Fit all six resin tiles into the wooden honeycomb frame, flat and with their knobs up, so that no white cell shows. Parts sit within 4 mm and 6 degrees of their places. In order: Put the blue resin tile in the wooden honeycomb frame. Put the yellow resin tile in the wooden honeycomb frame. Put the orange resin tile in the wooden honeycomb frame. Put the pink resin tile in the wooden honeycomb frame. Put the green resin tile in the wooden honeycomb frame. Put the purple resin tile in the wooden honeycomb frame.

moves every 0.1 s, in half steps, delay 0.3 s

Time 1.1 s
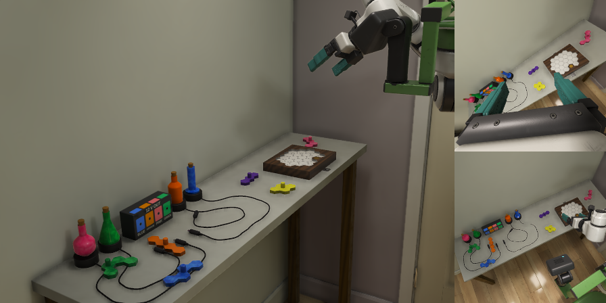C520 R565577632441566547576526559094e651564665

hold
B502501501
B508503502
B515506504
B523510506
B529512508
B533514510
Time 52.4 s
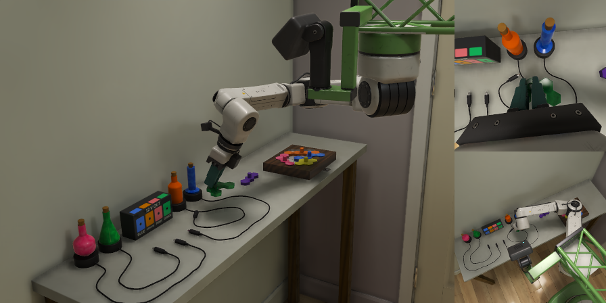C520 R485652609460589520544500590012e562599656

R571498592
R571500592
R571500592
R571500592
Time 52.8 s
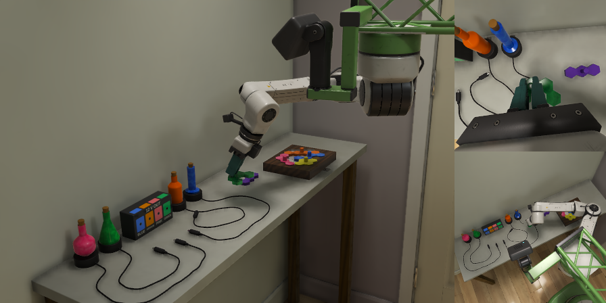C520 R500652628459589520543500590012e589597662

R571500592500498500500
R568500592
R569498593
R571498592
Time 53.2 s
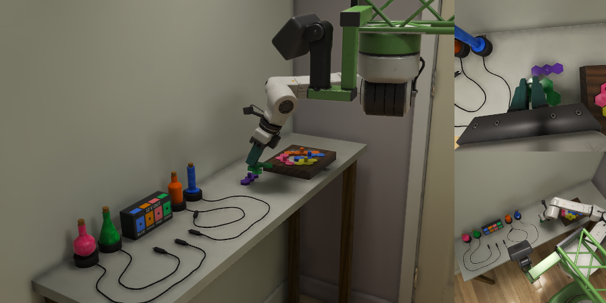C520 R515652648459589519543500590012e615594660

R572500591500498500500
R570500591
R567500588
R560502580
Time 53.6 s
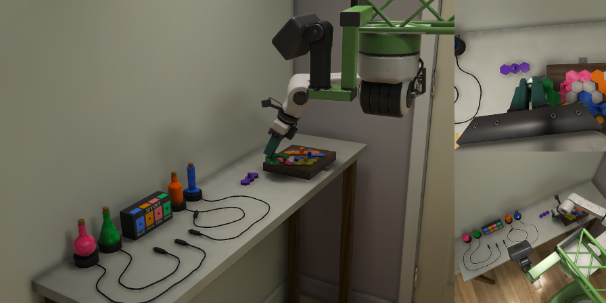C520 R530652667459589519542500591012e634592654

R546506561
R529510539501498499500
R515508516
R504502504500500500500
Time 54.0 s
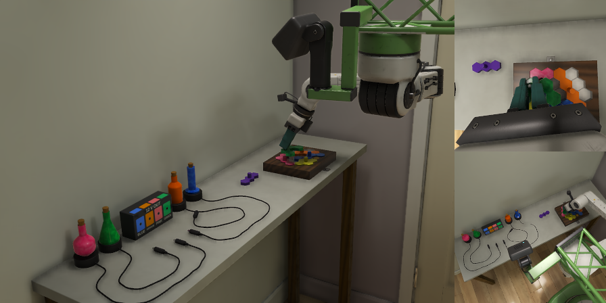C520 R544652685459589518542500591012e645592648

R500500500
hold
hold
hold
hold
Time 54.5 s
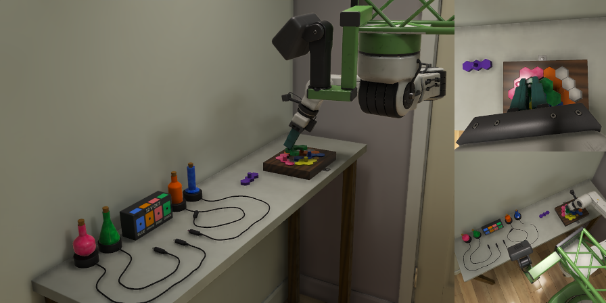C520 R547653688459589518541500591012e647593646

hold
R499498499
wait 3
R499508499
R499516499
R499520499
R500518500
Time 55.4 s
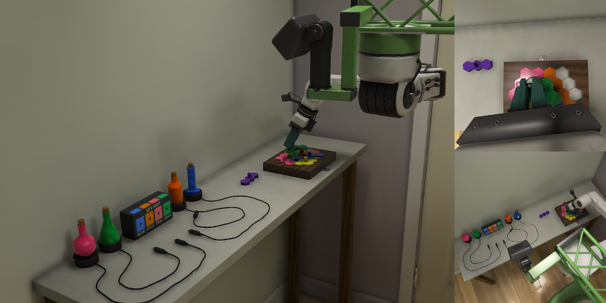C520 R546653688459589518541500591012e646593646

R500516500
R500514500
R500512500
R500512500
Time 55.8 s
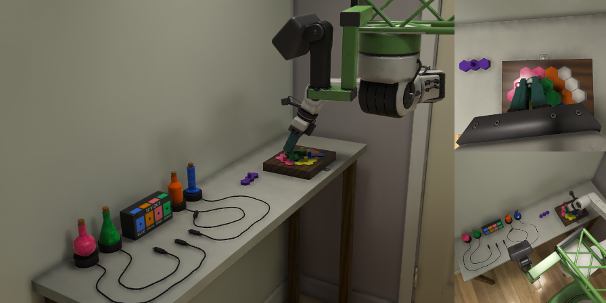C520 R546657688459589518541500591012e646595646

R500510500
R500508500
R500506500
hold
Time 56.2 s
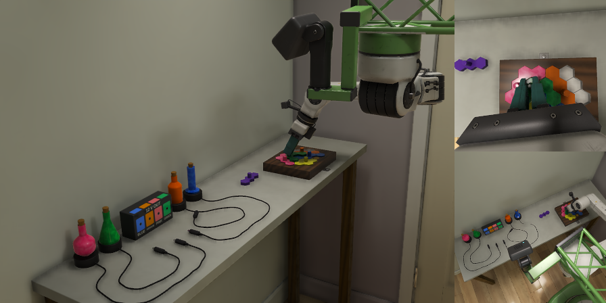C520 R546660688459589518541500591012e646597646

hold
R501500499500500500510
R501500499500500500507
hold
hold
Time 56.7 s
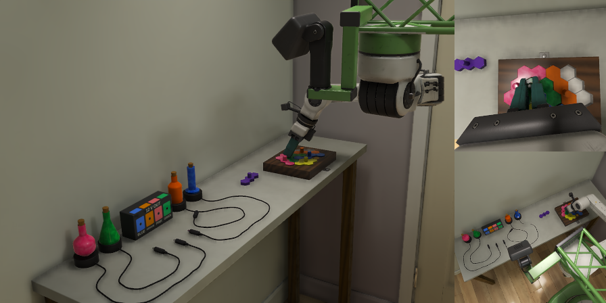C520 R546661688459589518541500591012e646597646

hold
hold
R500496500
R500484500
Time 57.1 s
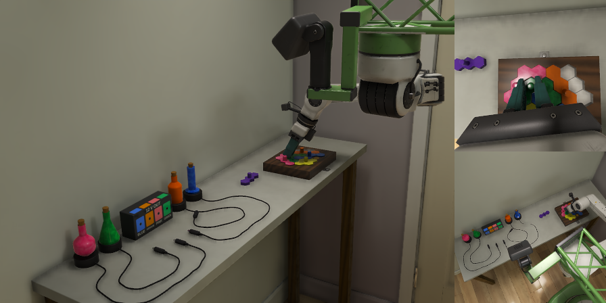C520 R546661688459589518541500591020e646597646

R495472497500500500527
R477468477499502499500
R456474456499504496500
R438488440498504494500e448482532
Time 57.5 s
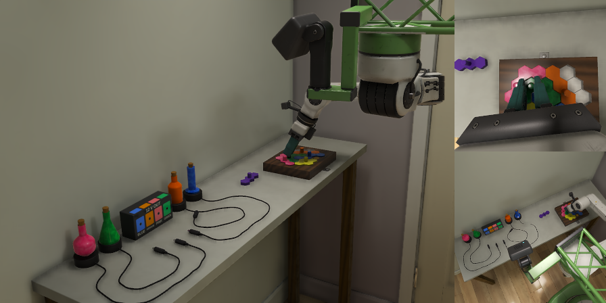C520 R546659688459589518541500591019e646597646

R428500430496506493500e435496536
R425508427496506493500e426500537
R427508426496506493500
R431508431498506494500
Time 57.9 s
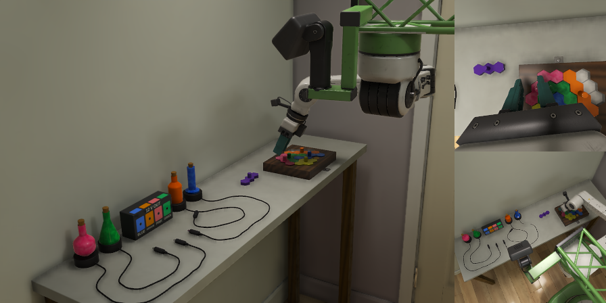C520 R536655678462591518543500590035e640592650

R437510438498506494500
R455512455
R472510471497502497500
R488506487
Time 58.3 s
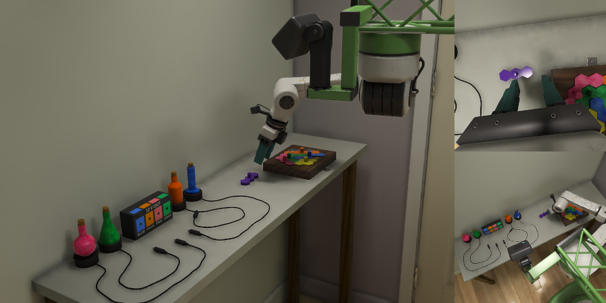C520 R519658662468593518548500588046e619592659

R495504494500500500500
hold
hold
hold
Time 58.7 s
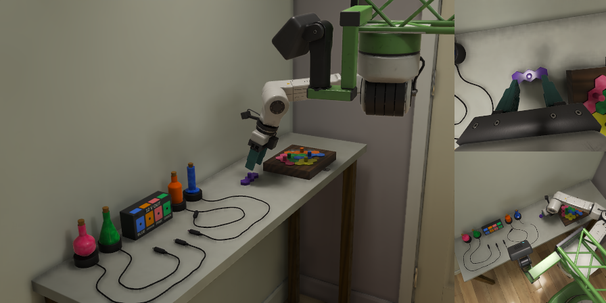C520 R515659658470594517549500587046e614593660

hold
R493510504500500500482
R485520508
R481526509
R484526506
R488524505500500500484
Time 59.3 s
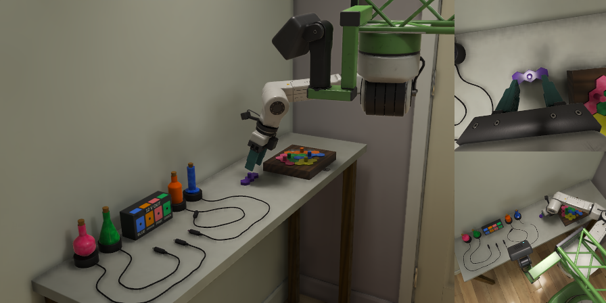C520 R514660658469594517549500587046e613594660

R494520502
R499512501
R500504500
hold
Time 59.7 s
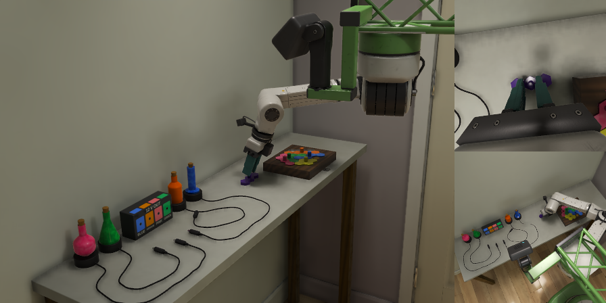C520 R511666660470594517549500587020e610597660

R500498500500500500480
hold
hold
hold
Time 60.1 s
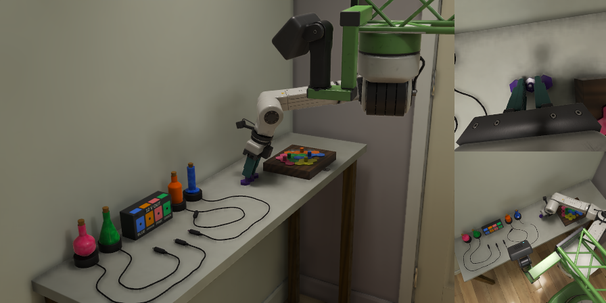C520 R511667660470594517549500587020e609598660

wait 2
R500484500
R500466500
R504446504500502500500
R511436509500506500500
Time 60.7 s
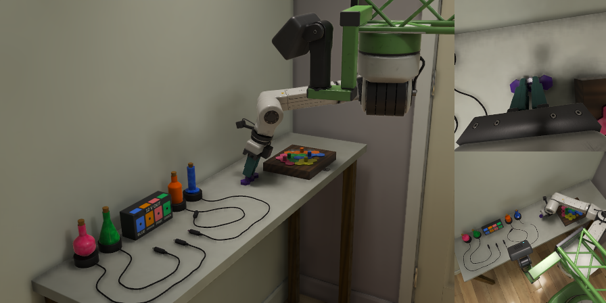C520 R511667660470594517549500587012e610597660

R527444527500518500500
R541460544500528500500
R552480553500534500500
R555492556500536500500
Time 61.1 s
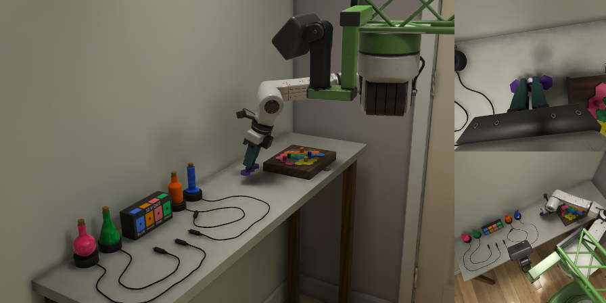C520 R512656661470594518552500586012e612590661

R556500557500538500500
R556500557500538500500
R556500557500538500500
R556500557501536499500
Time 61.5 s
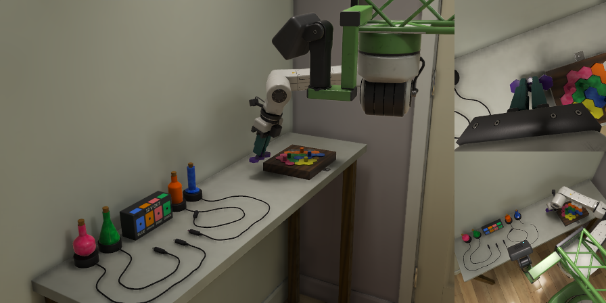C520 R523652673475594525571500570012e621588659

R558500556501536499500
R558498556500538500500
R558498556500538500500
R556500554500536500500
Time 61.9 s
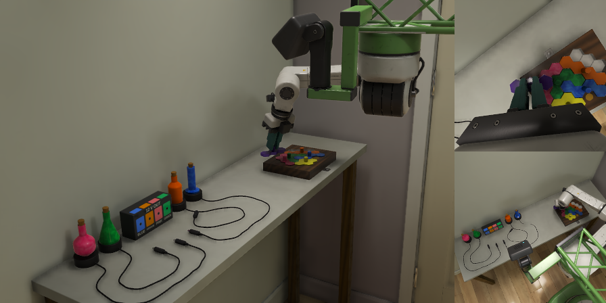C520 R534652683482594530586500551012e626588657

R556500554500536500500
R556500554500536500500
R554500551501536499500
R550502547501532499500
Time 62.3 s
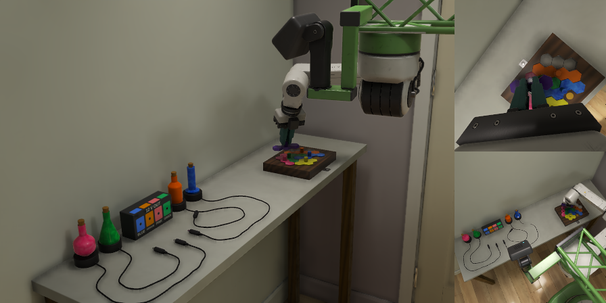C520 R546652695491594534597500526012e631587655

R536504535500524500500
R523508523500516500500
R511506509
R503504503
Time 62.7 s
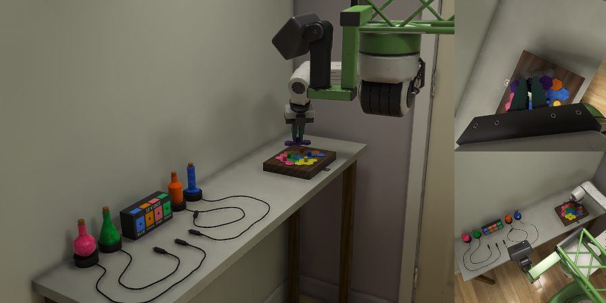C520 R558652705500594535600500501012e634587654

hold
hold
hold
R500506497
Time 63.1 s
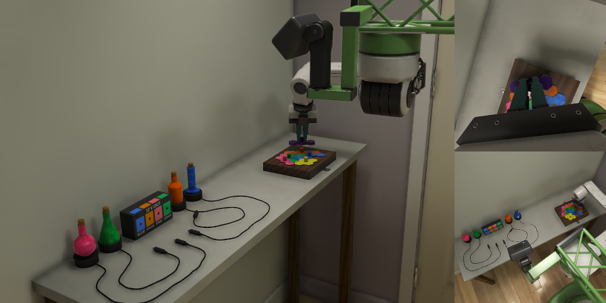C520 R561654708502594535600500493012e634588654

R499514496499500501500
R499518499
R500518500
R499516499
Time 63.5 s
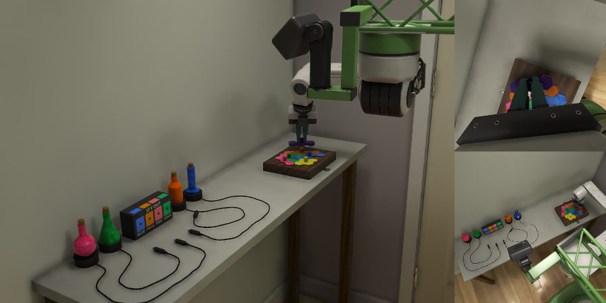C520 R561655708502594535600500494012e634588654

R499514499
R500512500
R500512500
R500510500
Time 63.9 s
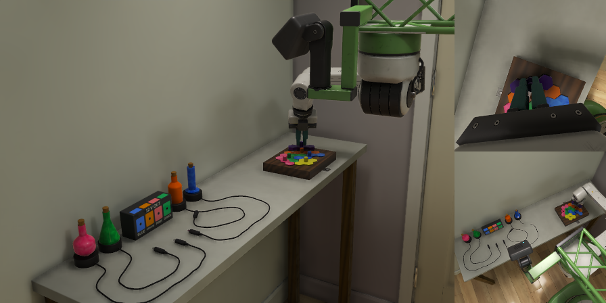C520 R560658708502594535600500494012e634590654

R500510500
hold
hold
hold
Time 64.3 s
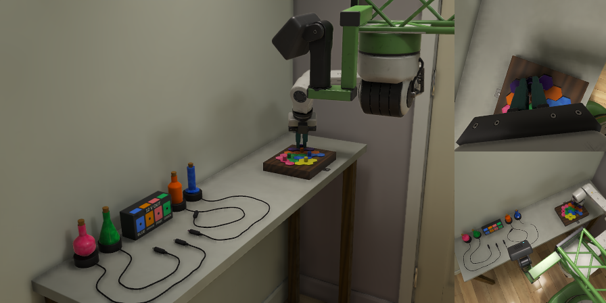C520 R560661708502594535600500494012e633592654

R500500500500500500510
R500500500500500500507
hold
hold
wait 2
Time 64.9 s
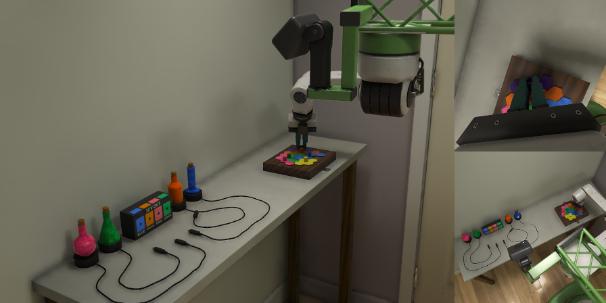C520 R560661708502594535600500494012e633592654

R500490500500500500540
R500472500500500500540
R502448493500500500540
R505426482500500500540
R508414466500500500540
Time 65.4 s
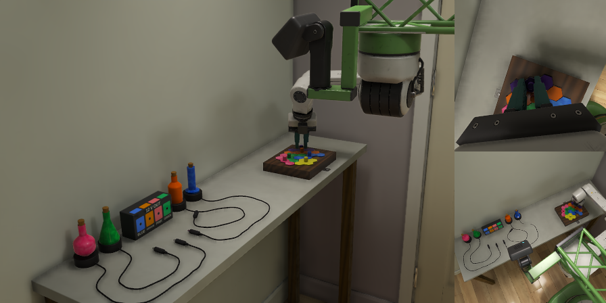C520 R560660708502594535600500494019e633592654

R510410451500500500537e530456489
R510422448
R508442461
R504466478
